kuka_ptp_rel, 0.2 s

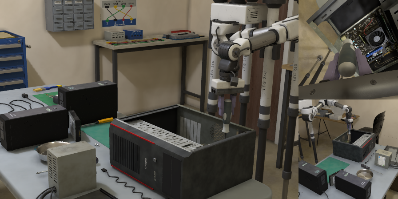R joints -96 108 96 112 76 78 -79, 594 302 238, 1 2 -100, 91 -42 0, 31. Torso joints 675. Base. Camera 1837 1256 731, -64 -71 -28, -75 67 1

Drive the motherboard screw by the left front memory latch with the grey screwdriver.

PTP_REL {A1 0.42, A2 -0.43, A3 -0.36, A4 -0.53, A5 0.05, A6 0.99, A7 -24.57}
GRIP(21.6)
SET_torso({t1 -1.7})
